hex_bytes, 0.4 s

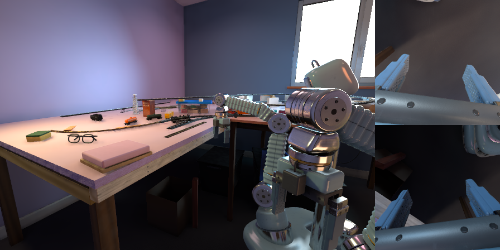R 189 307 1052, 0 100 0, 41 0 -91, 94. L 218 266 323, 0 100 0, 41 0 -91, 94. Camera 1162, 0 21 98, 100 1 0

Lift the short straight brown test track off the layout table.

7F87FA6518008008000008067F7659800800800000
